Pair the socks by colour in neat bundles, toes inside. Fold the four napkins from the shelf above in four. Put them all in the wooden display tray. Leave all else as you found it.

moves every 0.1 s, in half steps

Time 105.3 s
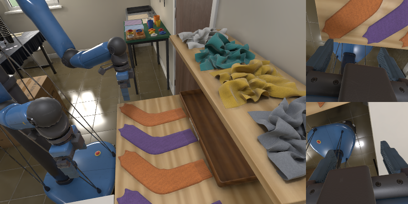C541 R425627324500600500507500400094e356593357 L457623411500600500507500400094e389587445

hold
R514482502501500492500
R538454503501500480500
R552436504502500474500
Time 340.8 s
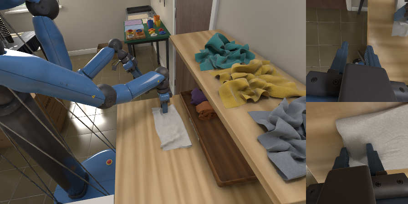C541 R502667426502600497519497402039e443596373 L469636465547588499497500400037e376617434

R498506498500500500497
hold
hold
R498506498498500502509
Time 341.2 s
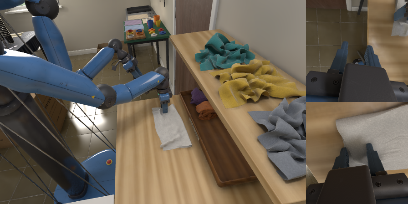C541 R502667426502600498519497402039e443596372 L468636465547588499497500400037e376617434

hold
R498506498
hold
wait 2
R498506498498500500494
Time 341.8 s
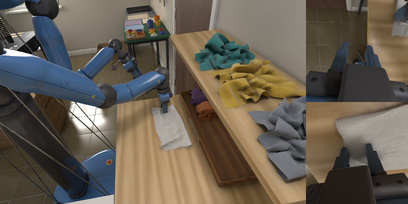C541 R502667426502600497519497402038e444596373 L468636465547588499497500400037e376617434

R499506496500500500490
R499506494500500500490
R499506492498500500490
R499506492498500500490
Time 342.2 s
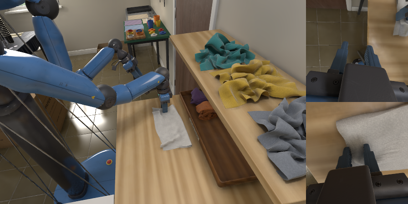C541 R502668425502600498519497402028e443596372 L468636466547588499497500400037e376617434

R499506492498500500490
R499506492498500500490
R499506492498500500492
hold
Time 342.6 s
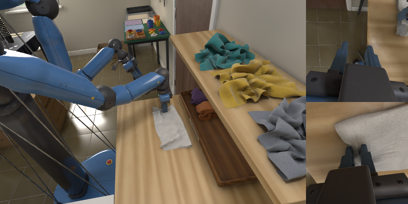C541 R502668424502600498519497402018e443597372 L468636465547588499497500400037e376617434

hold
R499506496498500500491
R499506494498500500491
R499506494498500500495
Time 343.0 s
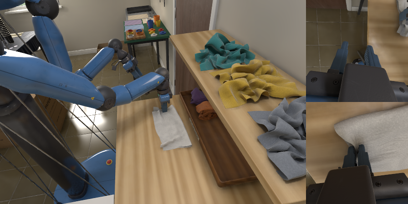C541 R502668424503600497519497402009e443597371 L468636465547588499497500400037e376617434

R499506496498500502495
R501506496500500502495
R501506496500500500500
hold
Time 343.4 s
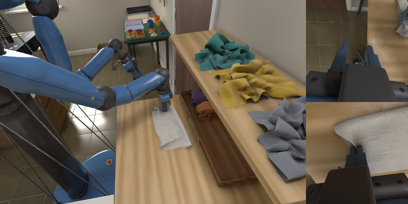C541 R502668424502600497519497402002e443597371 L468636465547588499497500400037e376617434

hold
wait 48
R499484494
R500462488
R502450484
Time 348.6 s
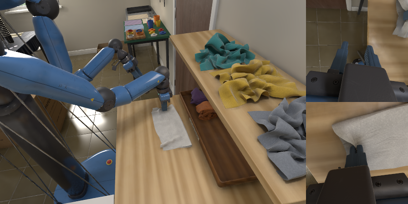C541 R502664423502600497519497402002e442598370 L469636466547588499497500400037e376617434

R501452480
R502470486
R501490496
hold
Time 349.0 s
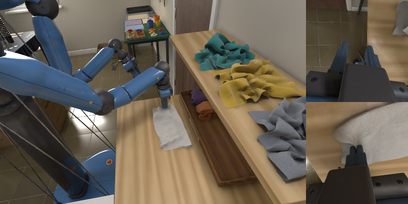C541 R502657420502600497519497402002e441600368 L468636465547588499497500400037e376617434

hold
hold
hold
hold
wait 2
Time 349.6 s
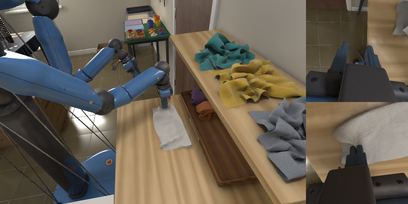C541 R502657420502600497519497402002e441599368 L469636465547588499497500400037e376617434

R499520510504500503500
R497538520505500505500
R498538516
R499530508502500500518
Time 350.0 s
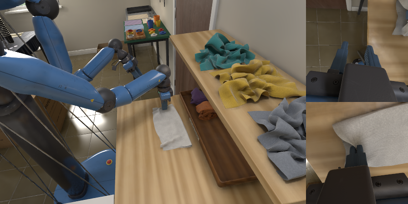C541 R502662423500600499519499402002e443598370 L469636465547588499497500400037e376617434

R497518508
R496504512502500500530
R498498514
R498498514500500500521
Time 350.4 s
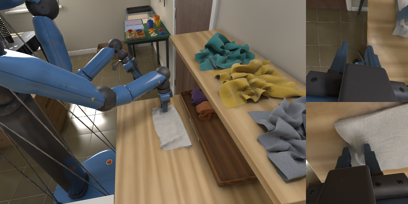C541 R501666425500600500519500402032e443597371 L469636465547588499497500400037e376617434

R498498514
R498496512
R499484506
R500472500
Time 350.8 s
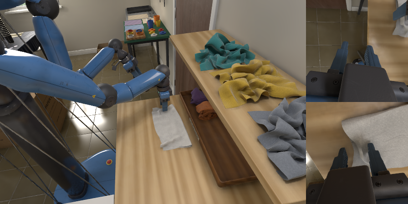C541 R501665428500600500519500402044e444596373 L469636466547588499497500400037e376617434

R500466498
R500468498
R500482498
hold
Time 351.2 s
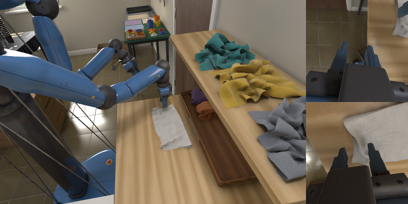C541 R501658427500600500519500402044e443596372 L469636465547588499497500400037e376617434

hold
R502512488
R505524477500500500497
R506530473
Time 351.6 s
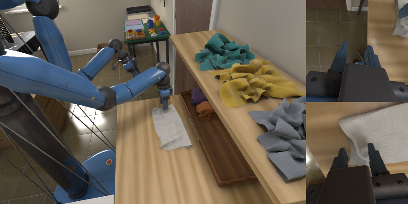C541 R502661425500600500519500402044e443597371 L469636466547588499497500400037e376617434

R505528477
R502524486
R501520494
R500518498
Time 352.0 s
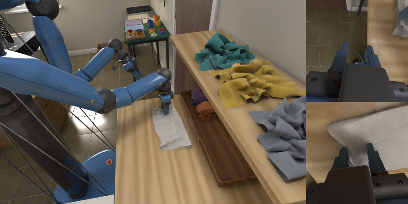C541 R502666421500600500519500402041e443598369 L469636465547588499497500400037e376617434

R500516500
hold
R498508500
hold
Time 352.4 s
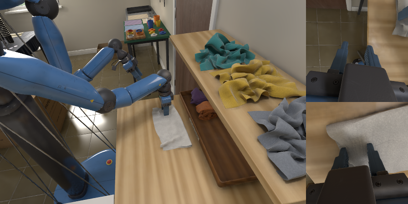C541 R503668421500600500519500402041e443598369 L468636465547588499497500400037e376617434

hold
R498508500498500500496
hold
hold
hold
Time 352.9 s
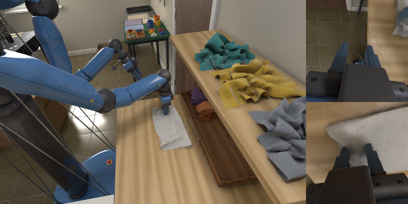C541 R503668422500600500519500402037e443598369 L468636465547588499497500400037e376617434

hold
hold
R498508498500500502495
hold
hold
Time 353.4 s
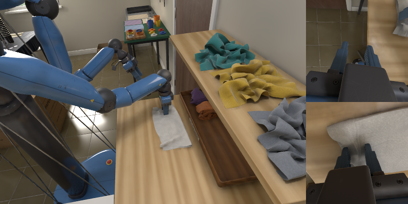C541 R503668422500600501519501402033e443598369 L468636465547588499497500400037e376617434

hold
R498508498498500500495
hold
hold
hold
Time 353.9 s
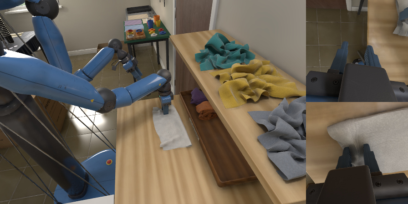C541 R503668422500600500519500402028e443598369 L468636465547588499497500400037e376617434

R499508496500502500495
hold
hold
hold
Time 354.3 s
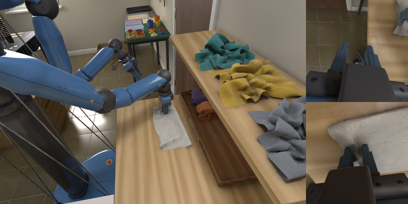C541 R503668422500600501519501402023e443598369 L468636465547588499497500400037e376617434

R498508498498500502495
hold
hold
hold
R499508496498500500495
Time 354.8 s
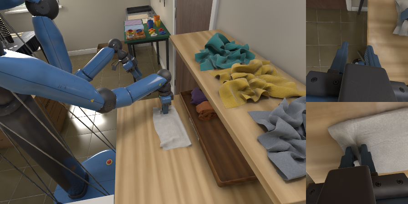C541 R503668422500600500519500402019e443598369 L468636465547588499497500400037e376617434

hold
hold
hold
R499506496500500502493
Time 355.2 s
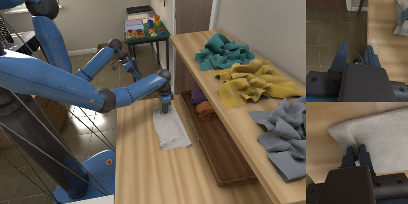C541 R503668422500600500519500402008e443598369 L468636465547588499497500400037e376617434

R498506498500500502493
hold
hold
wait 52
R499486494
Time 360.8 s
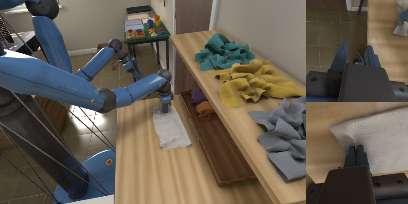C541 R503668422500600500519500402005e443598369 L468636465547588499497500400037e376617434

R500464488
R502450484500500500495
R503452482
R502470488
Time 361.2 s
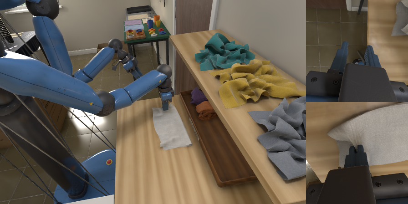C541 R503658418500600500519500402002e442600366 L469636465547588499497500400037e376617434

hold
hold
R500500500
hold
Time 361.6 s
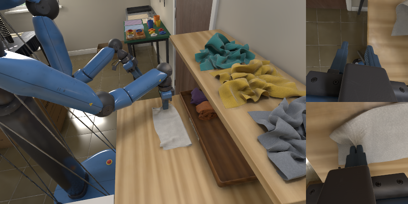C541 R503657418500600500519500402002e442600366 L469636466547588499497500400037e376617434

hold
hold
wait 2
R501520494498500500500
R501540490496500499500
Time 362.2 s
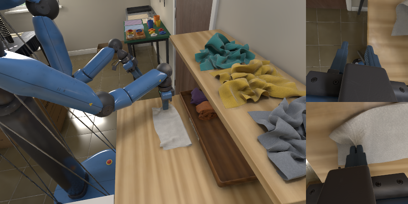C541 R503659417500600499519500402002e442600366 L469636465547588499497500400037e376617434

R501542492
R501534496500500498518
R499520506
R498506514500500500529
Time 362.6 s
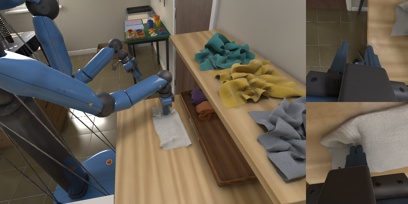C541 R503667417500600499519499402002e442600366 L469636465547588499497500400037e376617434

R498500516
R498500514500500500534
R498498514
R498498514500500500516
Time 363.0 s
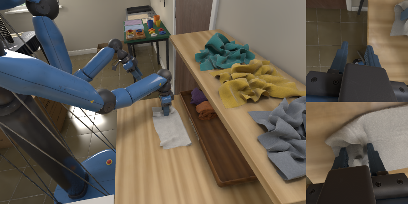C541 R503667420500600498519498402041e443598369 L469636466547588499497500400037e376617434

R498500512
R499500510
R499498508
hold
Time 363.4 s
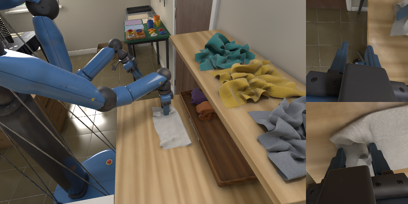C541 R502667422500600498519498402052e443597370 L469636465547588499497500400037e376617434

hold
hold
R500508498
R500516498500500500494
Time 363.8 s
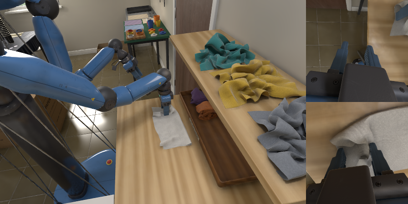C541 R503668422500600499519499402052e444597370 L469636465547588499497500400037e376617434

R501512496
R499508492500500500490
R499508490500500500490
R499508490500500500490
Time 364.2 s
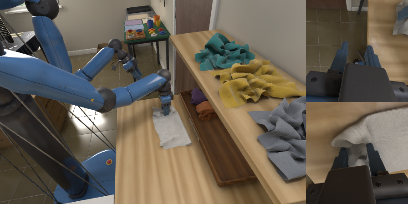C541 R503668421500600499519499402042e443598369 L468636465547588499497500400037e376617434

R500508488498500500490
R500508488498500502490
R500508488500500502490
R500508488500500500490
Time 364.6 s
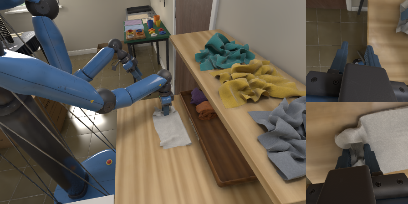C541 R503668420500600499519499402024e443598369 L468636465547588499497500400037e376617434

R500508488500500500490
R500508488498500500490
R500508488
R499508490500500502493
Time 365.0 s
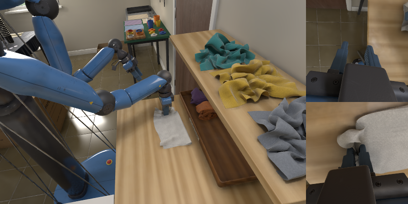C541 R503668418501600499519499402013e442599367 L468636465547588499497500400037e376617434

R499508490500500502493
R499508492
hold
hold
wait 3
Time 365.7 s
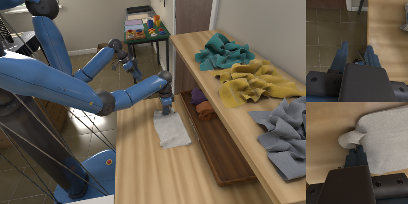C541 R503668417500600499519499402004e442600367 L468636465547588499497500400037e376617434

R499488492
R500466488
R502452486
R500452484
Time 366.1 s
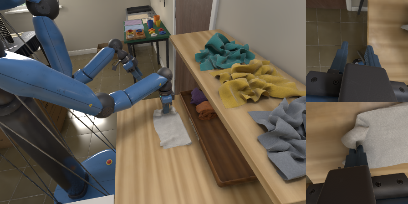C541 R503661415500600499519499402003e441601365 L469636465547588499497500400037e376617434

R502468488
R501490496
hold
hold
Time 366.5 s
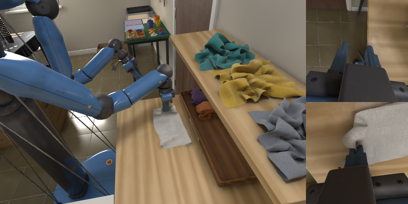C541 R503657414500600499519499402003e441601364 L469636465547588499497500400037e376617434

hold
hold
R502486486510500501500
R504474472520500503500
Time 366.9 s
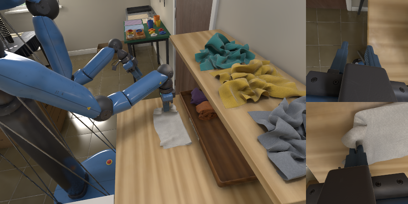C541 R504655412499600504519504402003e441602363 L469636466547588499497500400037e376617434

R505470466524500503500
R505472466526500504500
R507480463526500504500
R508488459526500504500
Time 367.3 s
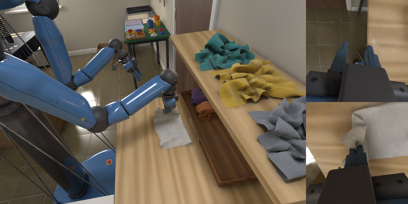C541 R505650403497597523519523405003e438607353 L469636465547588499497500400037e376617434

R508490457526500504500
R508492457526500504500
R509504455528500504500
R509516453528500504500
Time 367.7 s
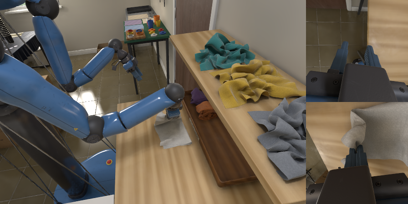C541 R507650394494590543518543412003e436610344 L469636465547588499497500400037e376617434

R509518453526500504500
R509518455526500504500
R508522461524500503500
R507526465522500503500
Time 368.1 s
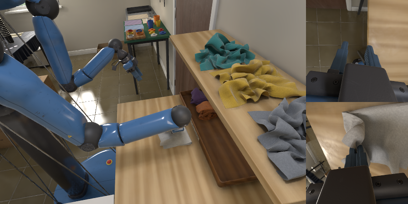C541 R509655384491580559516560422003e435611338 L469636465547588499497500400037e376617434

R505528468522502503500
R504528470522500503500
R503526476516500502500
R504522484512500502500
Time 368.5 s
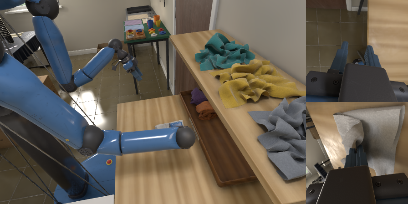C541 R510661378490570570515571431003e436610334 L469636465547588499497500400037e376617434

R504520488508500501500
R502518488506500501500
R501512492504500501500
hold
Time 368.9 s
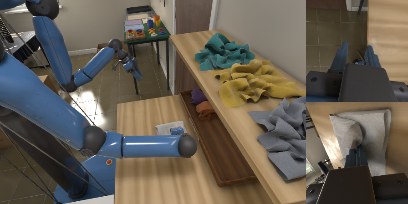C541 R511664376489567574514574435003e438610332 L469636465547588499497500400037e376617434

hold
hold
R497494504500500500514
R499490506500500500521
R499492504498500500500
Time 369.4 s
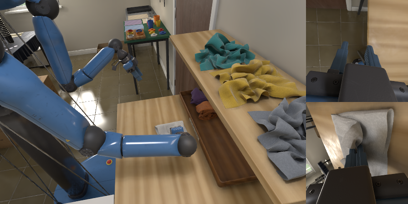C541 R511663377490567573514574434004e438610332 L469636465547588499497500400037e376617434

R500496500496500499527
R498496498496500499500
R499496496496500499500
R502498484494500499500
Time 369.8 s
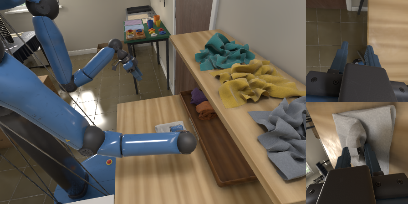C541 R510662377490569571515572432031e437610333 L469636465547588499497500400037e376617434

R504498470492500499500
R505496466492500499500
R505496466490500499500
R505496466490500499500
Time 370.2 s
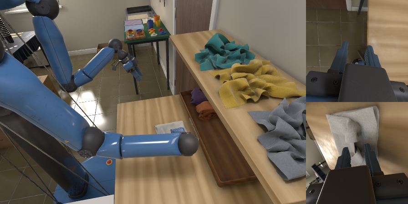C541 R511662370491574567515567428031e437610331 L469636465547588499497500400037e376617434

R505498466490500499500
R505496464488500498500
R505492462484500498500
R506492460482500497500
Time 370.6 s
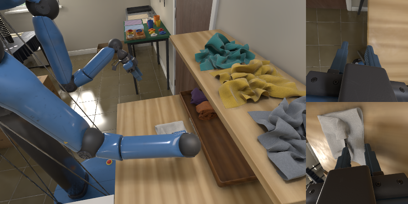C541 R513661362492580559516560421031e438610330 L469636465547588499497500400037e376617434

R503490462480500497500
R494480469478500497500
R485468478476500497500
R483464481476500497500
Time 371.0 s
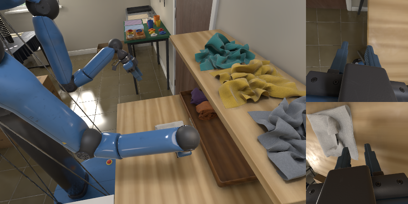C541 R512656354494589545517546413031e435611331 L469636465547588499497500400037e376617434

R483462479474500496500
R483464479474500498500
R484466482476500499500
R490478488486500498500 L500500500
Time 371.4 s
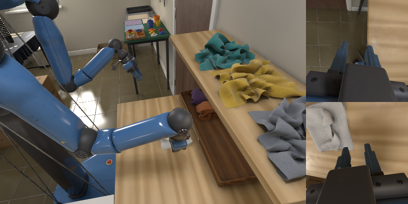C541 R508648350496596527518528406031e433612332 L469636465547588499497500400037e376617434

R497492495
hold
hold
R501504533494500499503
